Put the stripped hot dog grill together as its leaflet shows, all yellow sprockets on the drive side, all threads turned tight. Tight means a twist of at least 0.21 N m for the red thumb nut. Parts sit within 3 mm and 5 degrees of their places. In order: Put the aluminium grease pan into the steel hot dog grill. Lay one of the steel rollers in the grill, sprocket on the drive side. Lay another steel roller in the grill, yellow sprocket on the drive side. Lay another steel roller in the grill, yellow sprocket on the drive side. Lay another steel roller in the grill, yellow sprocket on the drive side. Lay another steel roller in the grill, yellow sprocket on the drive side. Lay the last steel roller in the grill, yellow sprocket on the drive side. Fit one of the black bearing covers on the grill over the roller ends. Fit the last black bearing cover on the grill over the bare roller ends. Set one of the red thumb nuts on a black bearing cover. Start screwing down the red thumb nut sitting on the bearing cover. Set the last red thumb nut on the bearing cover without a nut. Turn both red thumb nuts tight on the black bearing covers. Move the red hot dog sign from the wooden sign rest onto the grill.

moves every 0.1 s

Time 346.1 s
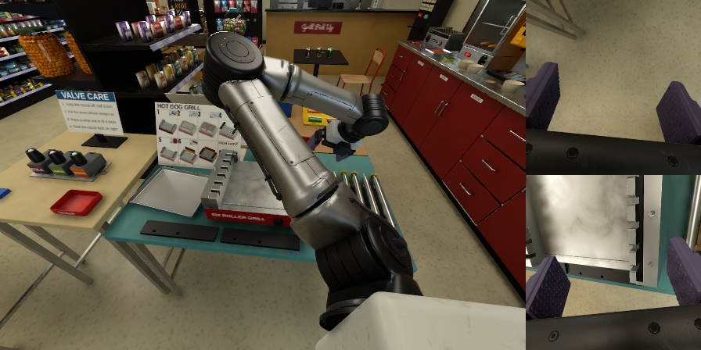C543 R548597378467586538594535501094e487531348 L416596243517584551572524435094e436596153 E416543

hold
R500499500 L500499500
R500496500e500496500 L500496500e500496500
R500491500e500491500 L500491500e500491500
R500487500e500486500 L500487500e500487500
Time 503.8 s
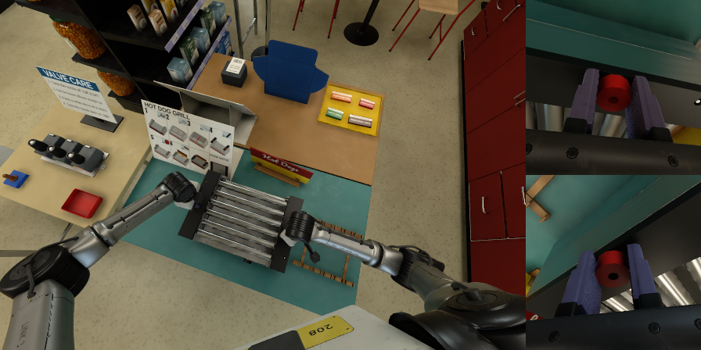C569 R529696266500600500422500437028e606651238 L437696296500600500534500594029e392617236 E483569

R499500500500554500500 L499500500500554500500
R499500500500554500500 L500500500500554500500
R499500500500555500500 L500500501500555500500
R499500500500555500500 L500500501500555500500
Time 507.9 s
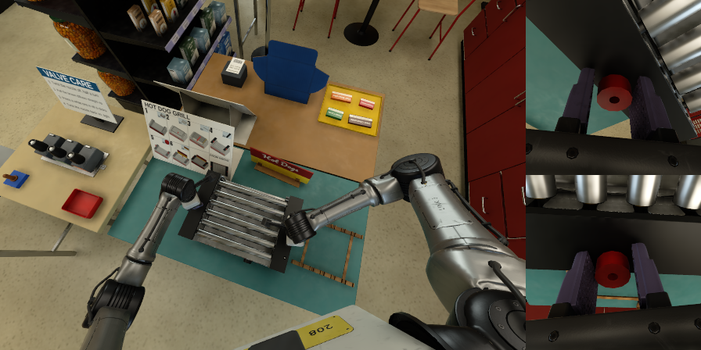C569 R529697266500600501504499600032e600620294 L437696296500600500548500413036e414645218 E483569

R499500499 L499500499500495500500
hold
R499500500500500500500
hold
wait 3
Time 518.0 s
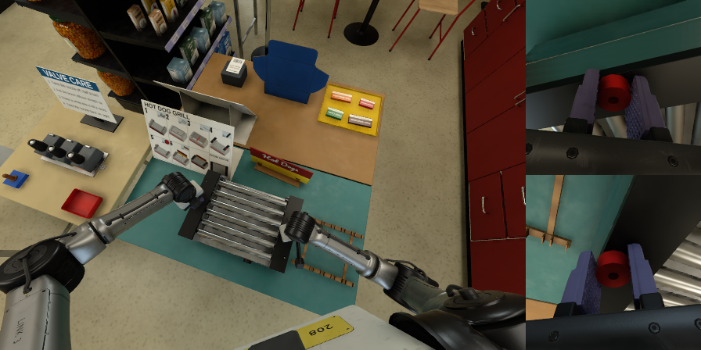C569 R529697266500600500403500475029e601654228 L437697296500600500570500572028e392614238 E483569

R499500500500506500500
R499500500500510500500
R500500500500508500500
hold
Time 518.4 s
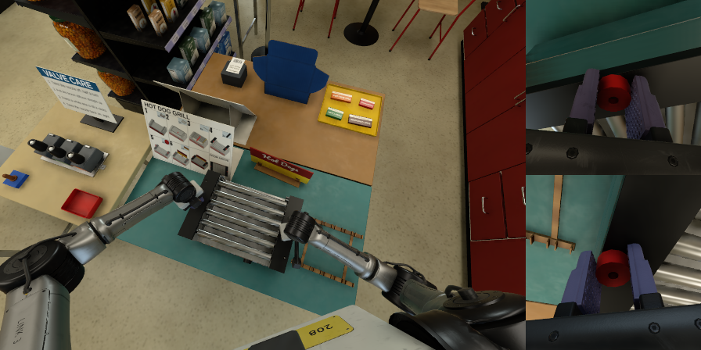C569 R529697266500600500401500484028e600655226 L437697296500600500570500572028e392614238 E483569

hold
R500500500500510500500
R500500500500518500500
R500500500501515500500
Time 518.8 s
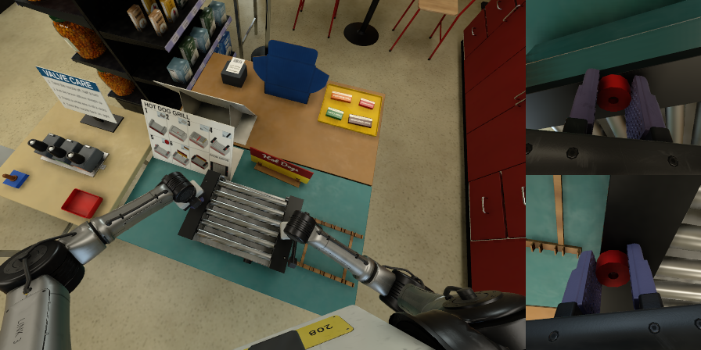C569 R529697266500600500400500500027e598655223 L437697296500600500570500572028e392614238 E483569

hold
hold
R499500500500506500500
R500500500500511500500
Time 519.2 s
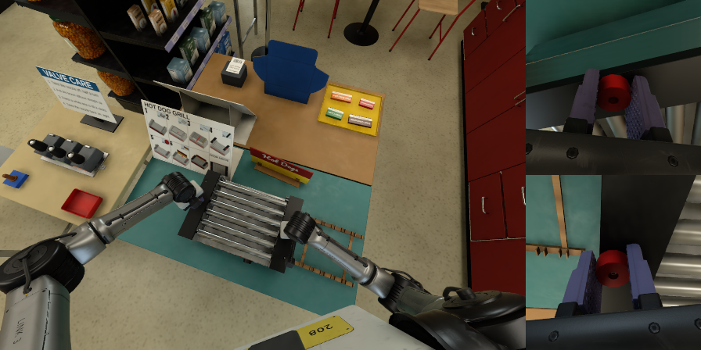C569 R529697266500600500400500504027e597656221 L437697296500600500570500572028e392614238 E483569

R500500500500509500500
hold
hold
L499500500500509500500
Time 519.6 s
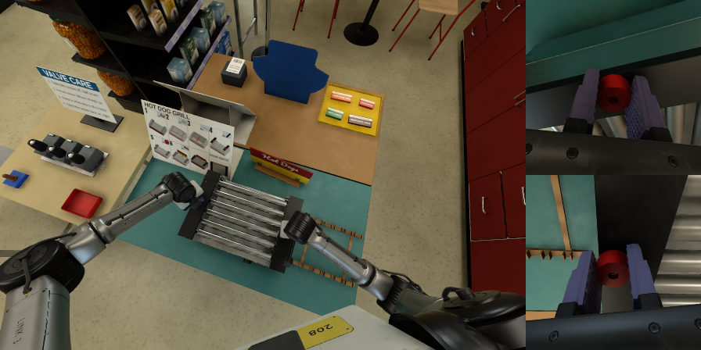C569 R529697266500600500401500511027e596656219 L437697296500600500570500571028e392614238 E483569

L499500500500516500500
L499500500500513500500
hold
hold
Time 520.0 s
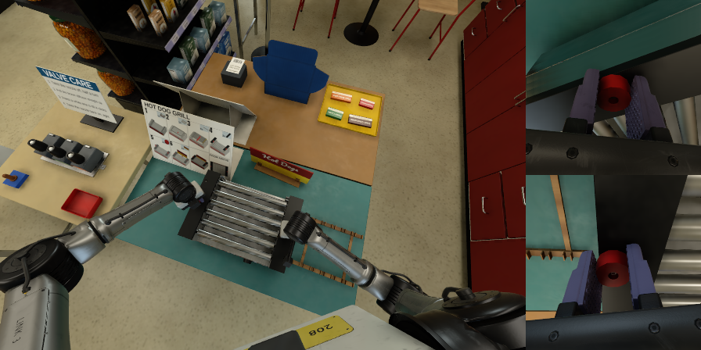C569 R529697266500600500401500511027e596656219 L437697296501600500579500561028e392613239 E483569

R499500500500501500518 L499500500500502501517
hold
hold
hold
R500500500
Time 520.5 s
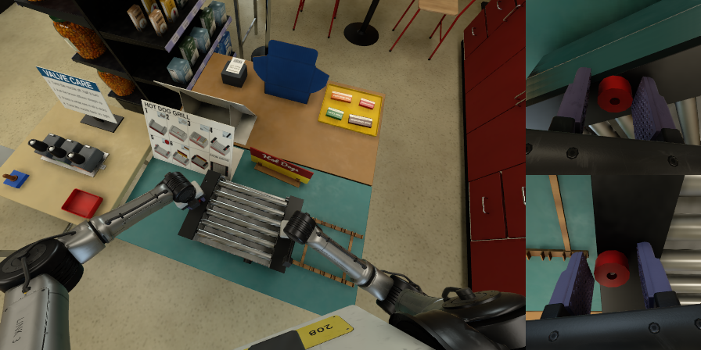C569 R529697266500600500401500512045e595656219 L436697296500600500580500560045e392613239 E483569

hold
R500497500 L501497501
R499482500502500502500 L500481501503500500500
R499467501505500504500 L500466501506500501500e485482496
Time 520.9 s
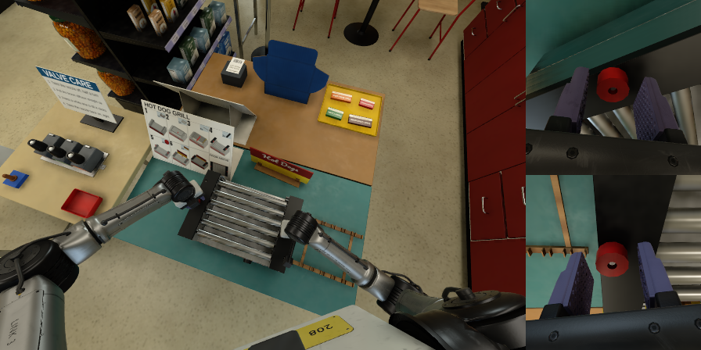C569 R529692266498600502401498512045e596656219 L437691296499600503580499560045e390612238 E483569

R499467501508500507500 L499467502510500502500
R498476502511500509500 L500477503514500502500
R499482502512500511500 L500483503516500502500
R498483502512500512500e520491490 L500484503517500503500
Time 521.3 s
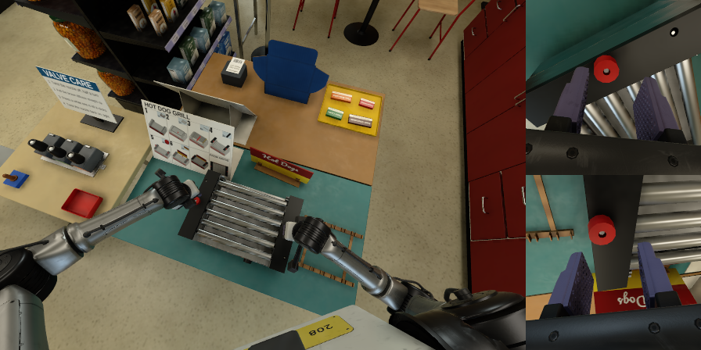C569 R528681267484597517402482511045e601654216 L436681298496597523580490559045e384607234 E483569

R498483503513500511500 L499484504517500503500
R498484502512500510500 L500485503515500502500
R498490501508500507500 L500490501510500501500
L500496500504500501500
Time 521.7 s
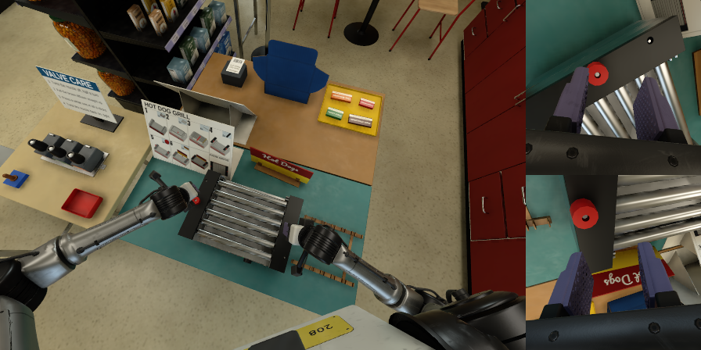C569 R527676268473592530405469508045e607650211 L436676298493592540581482556045e381606230 E483569

hold
L500500501
hold
hold
B499501504
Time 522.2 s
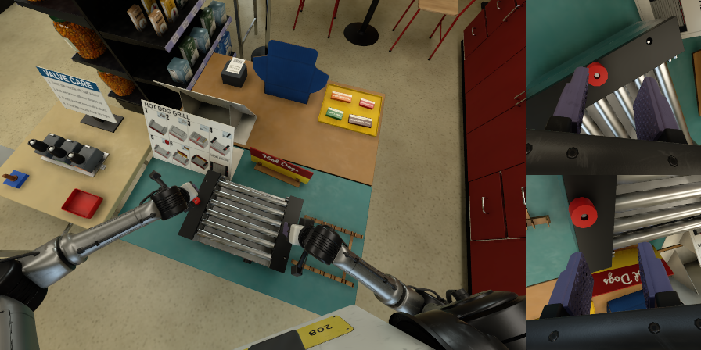C569 R527676268473591531405469507045e608650211 L436676298493591540581482556045e381607230 E483569

B493505516
B485510533
B478516548
B474521560
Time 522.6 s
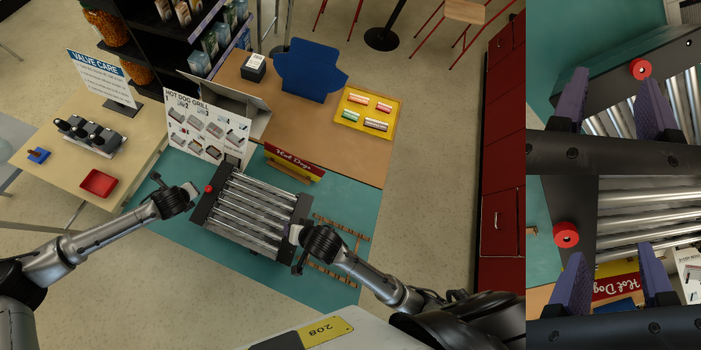C569 R527676268473591531405469507045e608650211 L436676299493591540581482556045e381607229 E483569

R499500499 B472525567
B472526569
B474526566
B479524558
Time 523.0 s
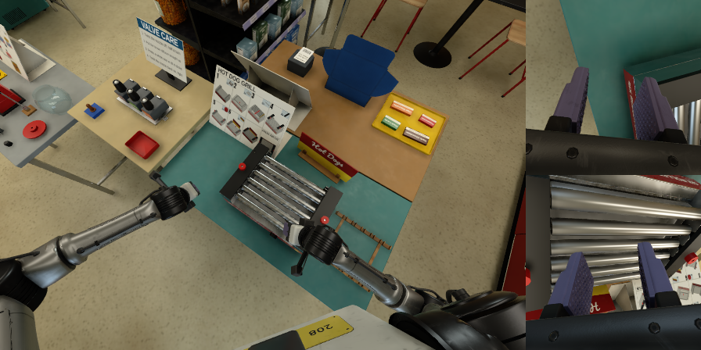C569 R527676268473591530405469507045e609650211 L436676298493591540581482556045e383606234 E483569

B485520545
B491513529
B496505513
hold
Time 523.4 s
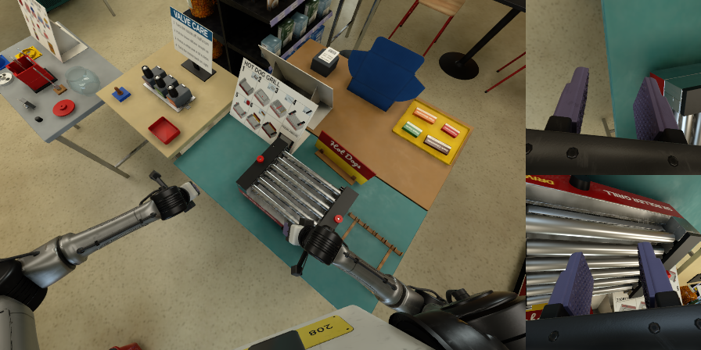C569 R527676268473591530405469508045e608650211 L436676298493591540581482556045e381606230 E483569

hold
hold
hold
hold
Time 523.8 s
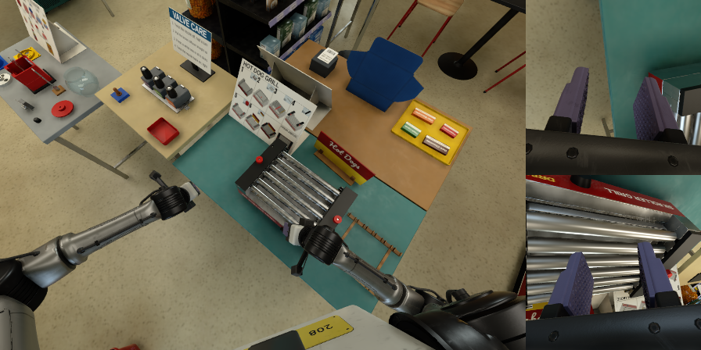C569 R527676268473591531405469507045e608650211 L436676298493591540581482556045e381607230 E483569

hold
R500500500495515505500
R500500500491531510500
R499500499489538513500
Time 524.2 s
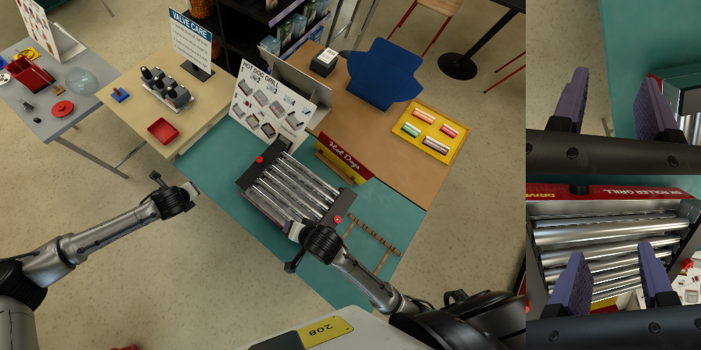C569 R527676268473591530415462536045e603651205 L436676298493591540581482556045e381606230 E483569

R500500499489538513500
R500500500489538513500e463500465
R502500503490536512485
R513502518492528511500
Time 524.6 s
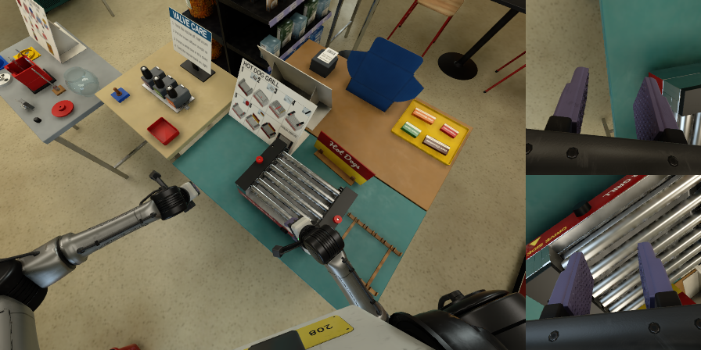C569 R528676268472591531449459576045e587652190 L436676298493591540581482556045e381607230 E483569

R525504533495520510500
R532505543497517509500
R532505543497516509500
R531505541497516509500e502507524
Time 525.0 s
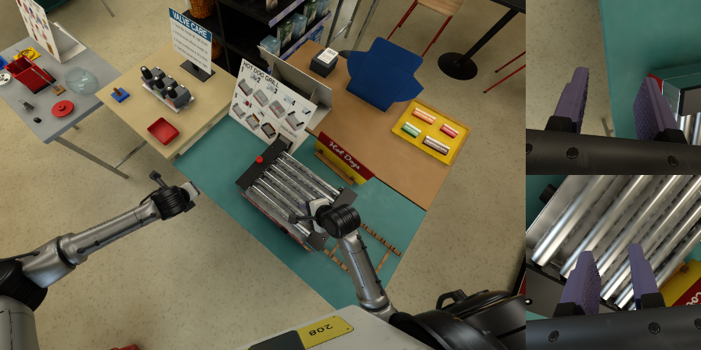C569 R541678286467588533481460590030e585654195 L436676298493591540581482556045e381607230 E483569

R532505542497516508500e503507525
R532505543498516508500e500507527
R531504543498516509500e498506528
R532505542497516509500e498505529
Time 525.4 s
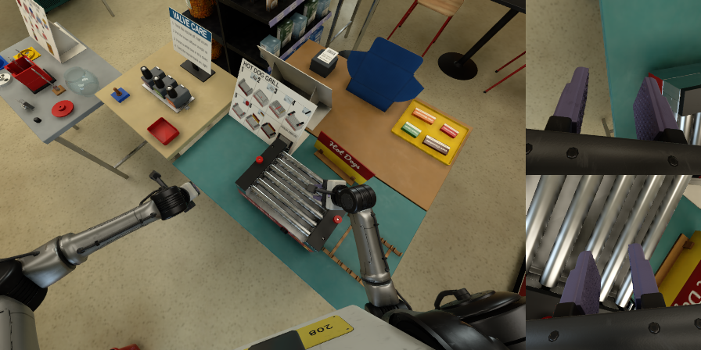C569 R552680302464586537505462593030e585657207 L436676298493591540581482556045e381607229 E483569

R532505542497516509500e498504531
R532505542496516510500e499504533
R531504541496515510500
R532504542495515510500
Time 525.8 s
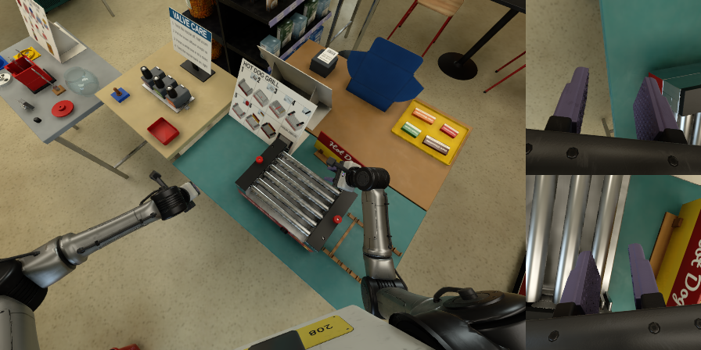C569 R567683322460582541534472590030e585659221 L436676298493591540581482556045e381607229 E483569

R532505542495515510500
R532505542496515510500
R532505542496515510500
R532505542496514510500
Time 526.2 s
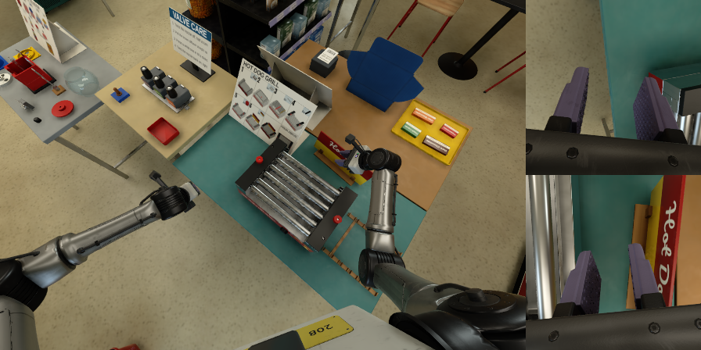C569 R581685341457579544556485581030e585657238 L436676298493591540581482556045e381607230 E483569

R531506541495514510500
R528512537495514510500
R523518530496513509500
R513514517498508505500
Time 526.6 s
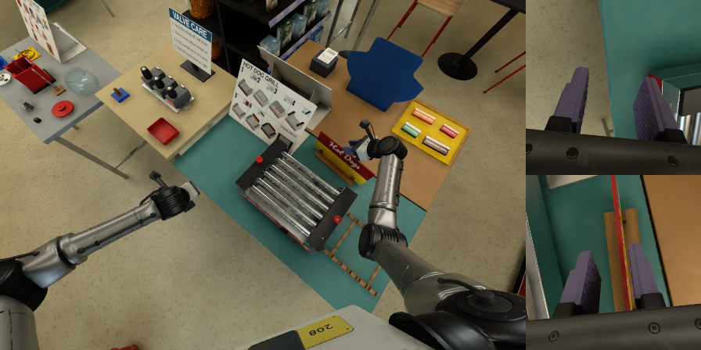C569 R592690355454575547571500570030e587653255 L436676299493591540581482556045e381607229 E483569

hold
hold
hold
R500514500
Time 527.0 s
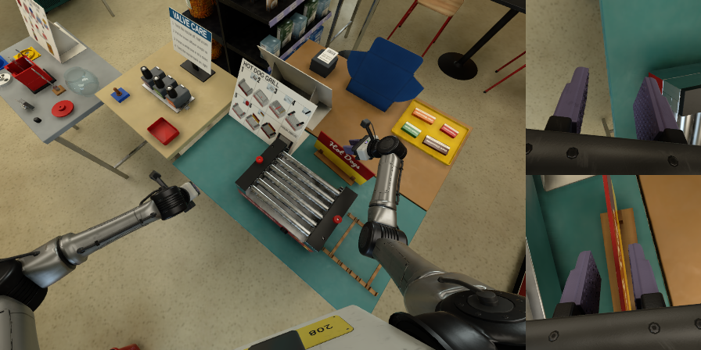C569 R592691356455575548572500569030e587652256 L436676298493591540581482556045e381607229 E483569

R500527500
R499529499
R500520499500500500470
R500511500
